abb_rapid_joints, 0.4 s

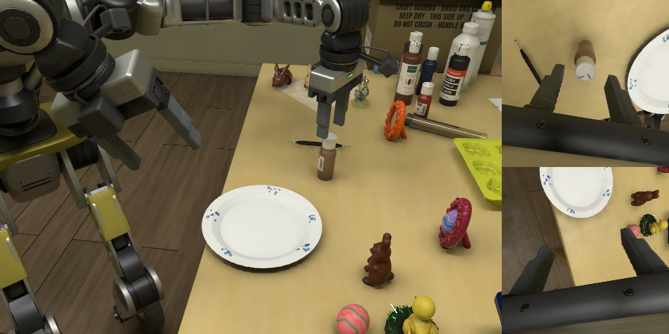R joints 124 10 -112 86 -47 50 -76, 451 105 243, 10 50 -86, 64 63 44, 82. L joints 57 79 -47 94 85 -101 -154, 396 473 123, 0 0 -100, 24 -97 0, 50. Torso joints 309. Camera 879 -76 541, -65 48 -59, 60 80 0
T_ROB_R: MoveAbsJ [124.3,9.5,-111.8,85.7,-46.7,50.0,-75.7], vmax, fine, tool0;
T_ROB_R: g_MoveTo 82.0;
T_ROB_L: MoveAbsJ [57.4,79.5,-46.9,94.2,85.0,-101.2,-153.8], vmax, fine, tool0;
T_ROB_L: g_MoveTo 50.0;
Set_torso [308.9];

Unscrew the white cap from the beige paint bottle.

T_ROB_R: MoveAbsJ [124.3,9.5,-111.8,85.6,-46.7,50.2,-75.7], vmax, fine, tool0;
T_ROB_L: MoveAbsJ [54.2,79.9,-48.3,94.5,84.5,-96.8,-153.8], vmax, fine, tool0;
T_ROB_L: g_MoveTo 38.8;
